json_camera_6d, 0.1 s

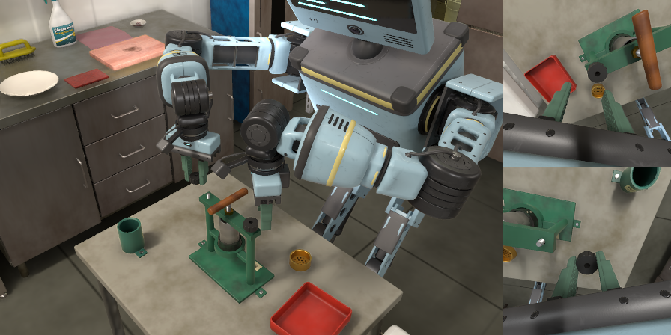R -129 22 1088, -1 80 60, -92 -24 31, 28. L 25 93 931, 1 80 60, -9 -60 80, 47. Base. Camera 857, 0 -80 -60
{"right": {"position": [-0.129, 0.022, 1.088], "rotation": [-0.394, 0.549, -0.737, -0.919, -0.245, 0.309], "gripper": 0.028}, "left": {"position": [0.025, 0.093, 0.931], "rotation": [-0.996, 0.056, -0.065, -0.086, -0.597, 0.798], "gripper": 0.047}, "base": [0.000, 0.000, 0.000]}

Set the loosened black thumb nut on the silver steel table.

{"right": {"position": [-0.145, 0.037, 1.136], "rotation": [-0.527, 0.508, -0.681, -0.850, -0.325, 0.415], "gripper": 0.001}, "left": {"position": [0.002, 0.091, 0.939], "rotation": [-0.996, 0.051, -0.069, -0.086, -0.595, 0.799], "gripper": 0.047}, "base": [0.000, 0.000, 0.000]}
